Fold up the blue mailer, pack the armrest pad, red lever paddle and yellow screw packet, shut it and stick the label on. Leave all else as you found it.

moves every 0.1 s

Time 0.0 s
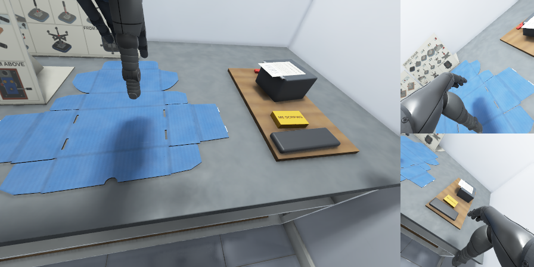C550 R589525274500600500482500598096t515488623i521606624m504606625r487607622l472604602e623513187 L474533303500600500518500402096t515512623i521394624m504394625r487393622l472396602e408506250 E488522

R499499499 L499499499
R499497498 L499497498
R500493497e504498503 L499493498e501500502
R500488497501500500500e508495504 L500488497501500500500e502498502
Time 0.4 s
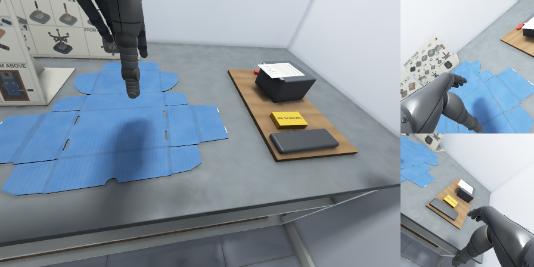C550 R589525274500600500482500598096t515488623i521606624m504606625r487607622l472604602e623514188 L474533303500600500518500402096t515512623i521394624m504394625r487393622l472396602e408508251 E488522

R500485497e509489503 L500483497e503493501
R499482497e508483503 L500481497501500500500e503488499
R499478498501500500500e508478503 L499478498e503485497
R499476498e508476502 L499476498e504483496
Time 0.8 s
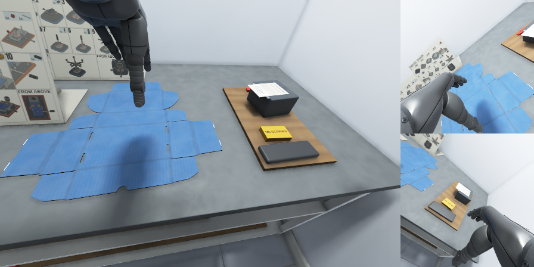C546 R588529281499600501481499598096t515488623i521606624m504606625r487607622l472604602e625519196 L473537309500600501519501402096t515512623i521394624m504394625r487393622l472396602e407514256 E488522

R499473498e507473503 L499473498e505481495
R500473499e506472503 L500473499e506480495
R499475500e505473502 L500476500e505480494
R499479499e505475500 L499479500e504481494
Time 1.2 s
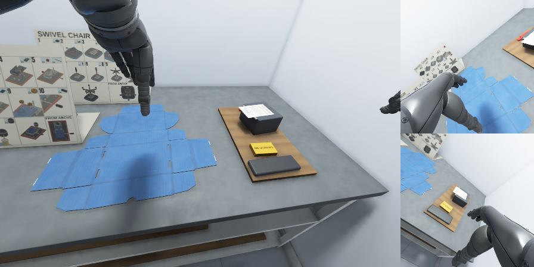C541 R586535292500600501481499598096t515488623i521606624m504606625r487607622l472604602e626525208 L470542320500600501519501402096t515512623i521394624m504394625r487393622l472396602e407523264 E488522

R499478499e505475500 L499479499e504481494
R499476499e504474500 L499477498501500500500e504480494
R499478499e504476500 L499478499e504481494
R499481499e504477500 L499481499e504482494
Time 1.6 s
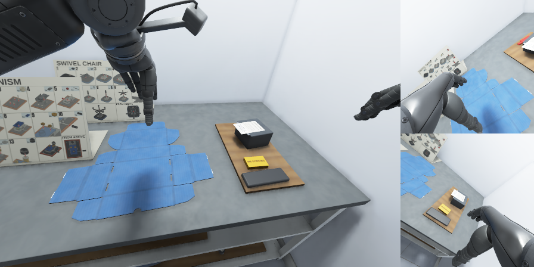C538 R584539300499600501481499598096t515488623i521606624m504606625r487607622l472604602e626526216 L469546327500600502519502402096t515512623i521394624m504394625r487393622l472396602e407527269 E488522

R499479499e503476499 L499480499e504481494
R499478499e503476499 L499478499e505481494
R499479499e503477500 L499479499e505482495
R499478500e502476500 L499479499e505481495
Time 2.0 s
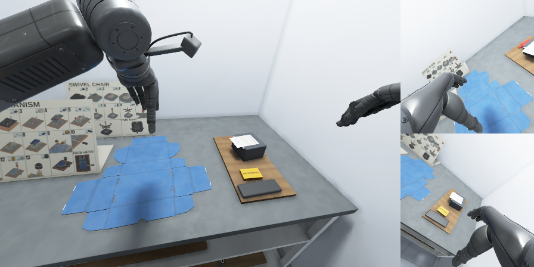C534 R582543309499600501480499598096t515488623i521606624m504606625r487607622l472604602e626530225 L467551336500600501520502402096t515512623i521394624m504394625r487393622l472396602e407533275 E488522

R499478500e502476499 L499479500e505482495
R499479499e502476499 L499479500500500500500e505482495
R499478499e502476499 L499479499e505481495
R499479499e502476499 L499479498e504481495
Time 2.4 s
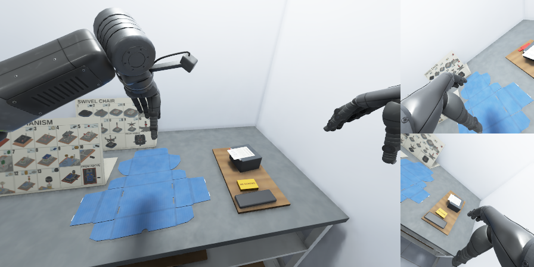C531 R580546317499600501480499598096t515488623i521606624m504606625r487607622l472604602e625531232 L465554344500600501520501402096t515512623i521394624m504394625r487393622l472396602e407537280 E488522

R499478499e501475499 L499478499e505481495
R499477499e501475500 L499478500e505481496
R499477500500500500500e501475500 L499478500e505481496
R499477500e500474500 L499478500e505481496
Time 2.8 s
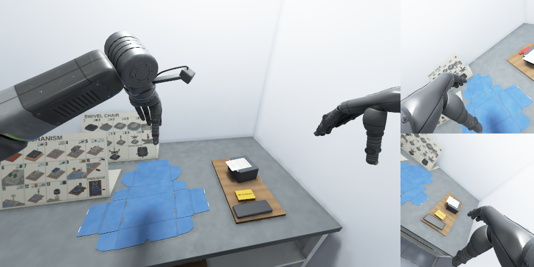C528 R579549323499600501480499598096t515488623i521606624m504606625r487607622l472604602e624531238 L464556350500600501520501402096t515512623i521394624m504394625r487393622l472396602e408540284 E488522

R499478500e500476500 L499480499e505482497
R499479500e500477500 L499480499e505483497
R499479500500500500500e501478500 L498480500499500500500e505483498
R498478500e501477500 L498479500e505482498
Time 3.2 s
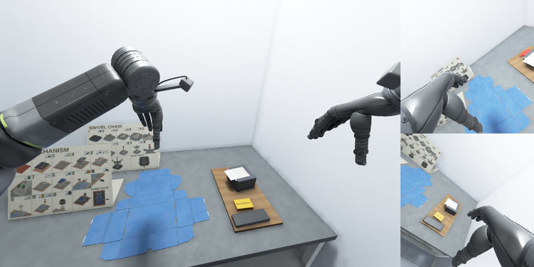C526 R578550328499600501480499598096t515488623i521606624m504606625r487607622l472604602e623530242 L463558355499600501520501402096t515512623i521394624m504394625r487393622l472396602e409542287 E488522

R498478500e500476500 L499478500e505482498
R499478499e500477500 L499478500e505483499
R499479499e501478500 L499480500e504484499
R499479500500500500500e501478501 L499480500e504484499
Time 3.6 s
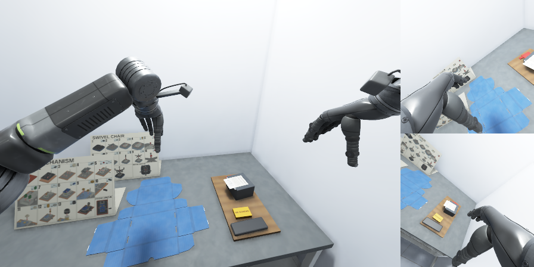C524 R577552332500600501480499598096t515488623i521606624m504606625r487607622l472604602e622531246 L462560359500600500520500402096t515512623i521394624m504394625r487393622l472396602e410546291 E488522

R499480500e501479502 L499481500e504486500
R499483500e502482502 L499484499e503488500
R498486500e502487502 L499487499e503492501
R498491499e501492502 L499491499e504497501
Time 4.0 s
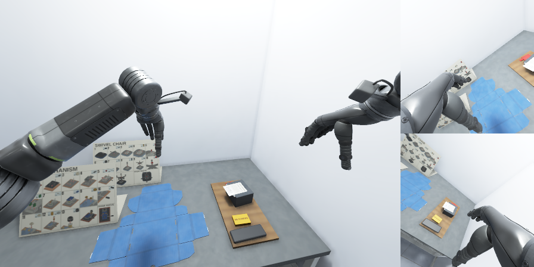C523 R576555335499600500480499598096t515488623i521606624m504606625r487607622l472604602e622532249 L461563362499600500520500402096t515512623i521394624m504394625r487393622l472396602e410550293 E488522

R499495499e500497502 L499495500e504502502
Re500500502 Le503502502
hold
L498498498500500499500
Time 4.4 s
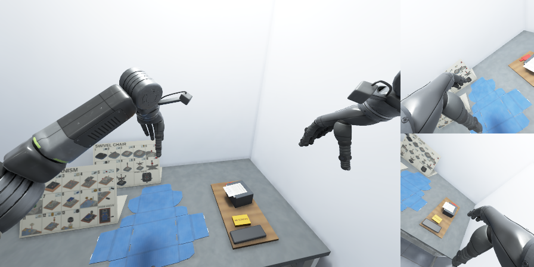C523 R577555335499600500480500598096t515488623i521606624m504606625r487607622l472604602e622532249 L461563362499600500520500402096t515512623i521394624m504394625r487393622l472396602e411551294 E488522

hold
hold
E506509
E522532
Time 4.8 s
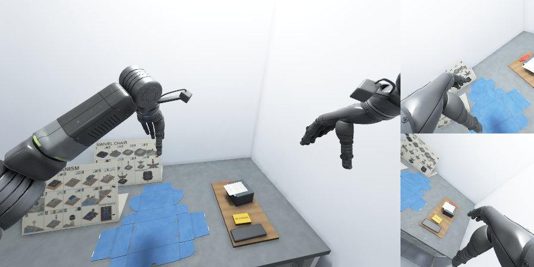C525 R578554334500600501481499598096t515488623i521606624m504606625r487607622l472604602e623532248 L463562362500600500519500402096t515512623i521394624m504394625r487393622l472396602e412551295 E489523

E541561
E554580
E552578
E536554
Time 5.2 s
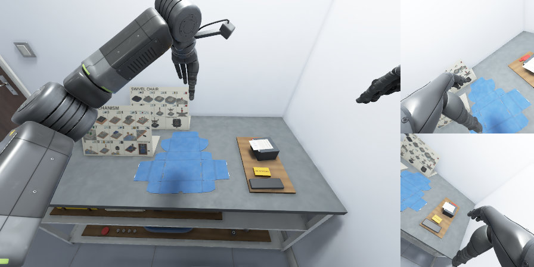C543 R599546315500600501502499600096t515488623i521606624m504606625r487607622l472604602e625524222 L492554367500600500498500400096t515512623i521394624m504394625r487393622l472396602e428543312 E501541

R498498499499500500500
hold
hold
hold
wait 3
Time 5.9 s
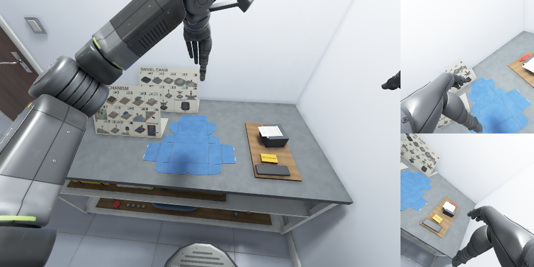C546 R602545311499600500506500600096t515488623i521606624m504606625r487607622l472604602e624522217 L498553367500600500494500400096t515512623i521394624m504394625r487393622l472396602e431542315 E504545

L499500500
L499504503500501499500
L498510507499502498500e503514503
L496517511499502497500e501523504
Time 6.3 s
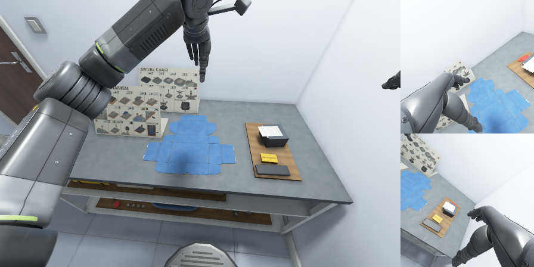C546 R602545311499600500506500600096t515488623i521606624m504606625r487607622l472604602e624522217 L498556370502600499492499400096t515512623i521394624m504394625r487393622l472396602e431544315 E504545

L495524515499502496500e499528503
L493530519500503496500e498534502
L489538521499503496500e499541501
L486544522499502495500e498546498
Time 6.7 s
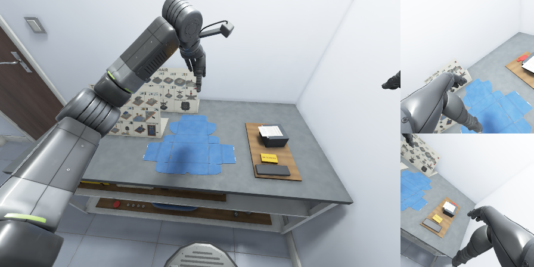C546 R602545311499600500506500600096t515488623i521606624m504606625r487607622l472604602e624522217 L495570378508600497488498401096t515512623i521394624m504394625r487393622l472396602e431558316 E504545

L481552523499500496500e497551494
L475559522499499497500e497554490
R499499499 L469565519499499498500e496555486
L465569515499498499500e495554482
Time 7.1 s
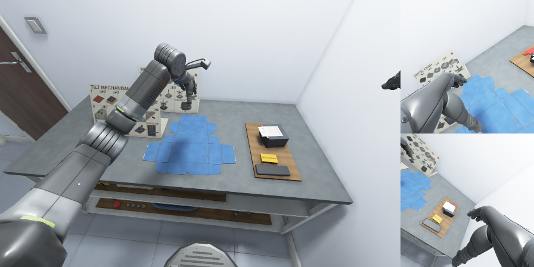C546 R602545311499600500506500600096t515488623i521606624m504606625r487607622l472604602e624522217 L484597387512599495489497401096t515512623i521394624m504394625r487393622l472396602e429581312 E504545

L461572510499497501500e495551479
L459572504498496503500e495548476
L456572498498496504500e495544474
L458568493497496505500e495538474
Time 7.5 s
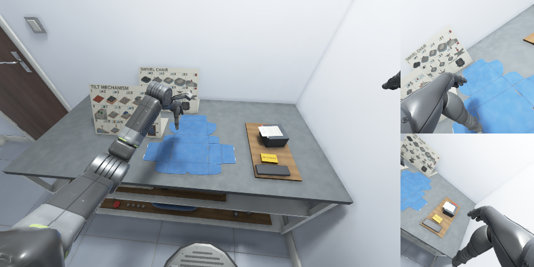C546 R602545311499600500506500600096t515488623i521606624m504606625r487607622l472604602e624522217 L466628388508599493494493400096t515512623i521394624m504394625r487393622l472396602e427601302 E504545

L460561489497497505500e495532475
L464553487497497505500e496527477
L469542488498498505500e497521480
L477531489498499504500e498515485
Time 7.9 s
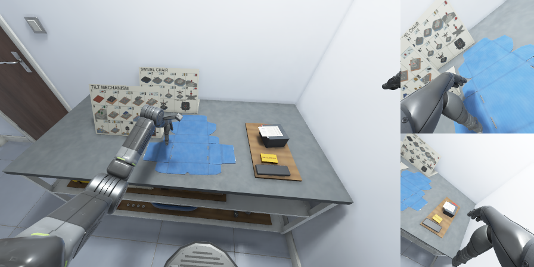C546 R602545311499600500506500600096t515488623i521606624m504606625r487607622l472604602e625522217 L454647384503599489498489401096t515512623i521394624m504394625r487393622l472396602e426613293 E504545

L485520492499499503500e499509490
L493509496e499504496
Le500501499
hold
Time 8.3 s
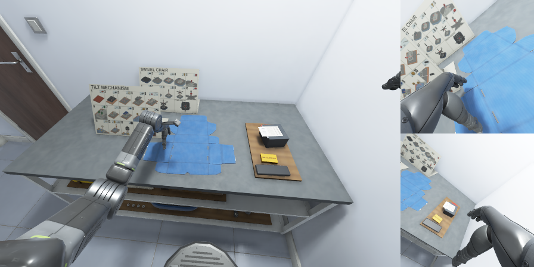C546 R603545312499600500506500600096t515488623i521606624m504606625r487607622l472604602e625522217 L450653382500599488499488401096t515512623i521394624m504394625r487393622l472396602e425616290 E504545

hold
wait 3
L498498499
hold
hold
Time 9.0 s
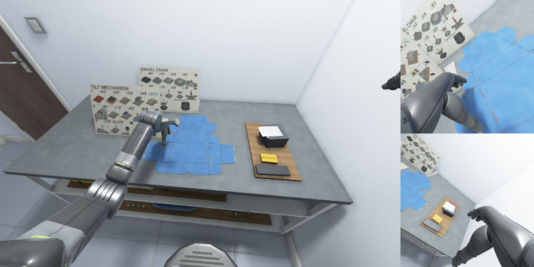C546 R602545312499600500506500600096t515488623i521606624m504606625r487607622l472604602e625522217 L449653382500599488499488401096t515512623i521394624m504394625r487393622l472396602e425616290 E504545

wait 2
R500499500
R503500501501501500500
R508502503502501501500e505512502
R512503504503502501500e508518503
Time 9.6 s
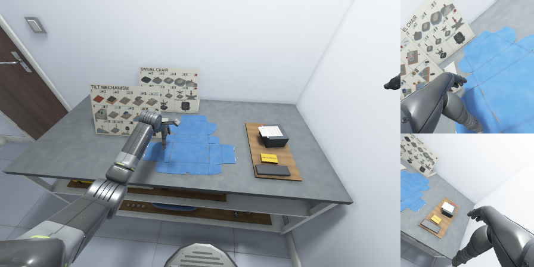C546 R605546313499600502507499600096t515488623i521606624m504606625r487607622l472604602e626524217 L449653381500599488499488401096t515512623i521394624m504394625r487393622l472396602e425616290 E504545

R517506506503503502500e509521504
R520508507503503502500e509523505
R523513509503504503500e510529507
R525516511503504503500e510533509
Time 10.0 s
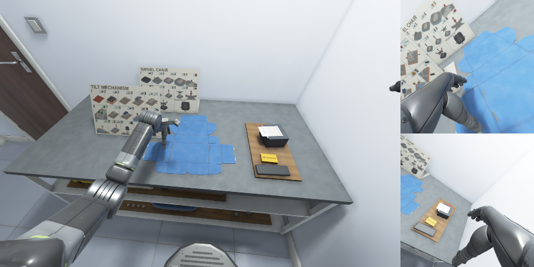C546 R614550316494600506513494599096t515488623i521606624m504606625r487607622l472604602e629535219 L449653382500599488499488401096t515512623i521394624m504394625r487393622l472396602e425616290 E504545

R526520514503505503500e509536512
R525525516503505504500 L499500500
R524531518502505504500
R521536521501505504500e504548521
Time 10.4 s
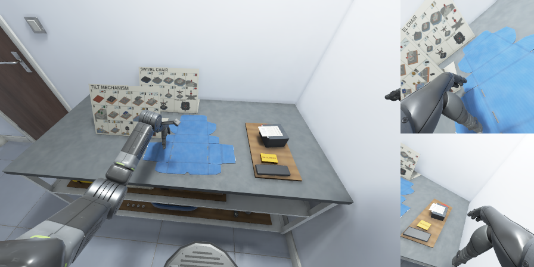C546 R625562324489599510520492598096t515488623i521606624m504606625r487607622l472604602e633550225 L449653382500599488499488401096t515512623i521394624m504394625r487393622l472396602e425616290 E504545

R517540524501504504500e500551526
R510545527500504504500e495553531
R504548529498503503500e491548532
R496548532498502503500e486545535
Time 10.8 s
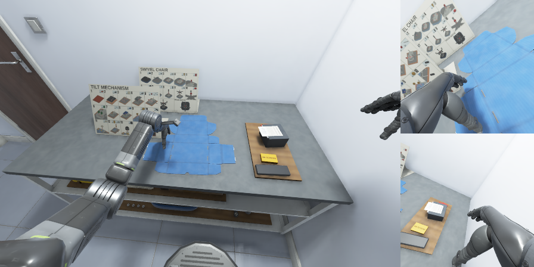C546 R629582336483598510525495597096t515488623i521606624m504606625r487607622l472604602e631572237 L449653382500599488499488401096t515512623i521394624m504394625r487393622l472396602e425616290 E504545

R487550535497501503500e481544538
R478550536496500502500e477541539
R470547536495499501500e473536540
R462544537495498500500e468533541
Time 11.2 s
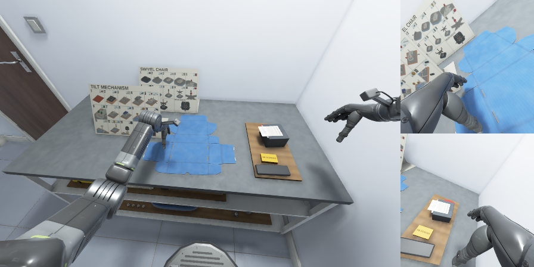C546 R619604351480598503525502597096t515488623i521606624m504606625r487607622l472604602e621589254 L449653381500599488499488401096t515512623i521394624m504394625r487393622l472396602e425616289 E504545

R455538536496496499500e464528541
R449534534496495498500e462524539
R446528532496495497500e461519537
R444522529496494496500e460514536
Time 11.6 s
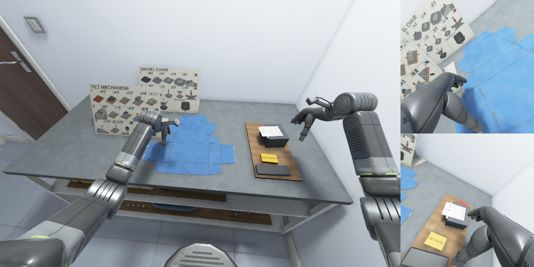C546 R598618366482598495518508598096t515488623i521606624m504606625r487607622l472604602e605600271 L449653381500599488499488401096t515512623i521394624m504394625r487393622l472396602e425616289 E504545

R442516526497494495500e459510533
R444511523498494495500e460506529
R444508520498493495500e461504527
R448504516498493495500e464501523
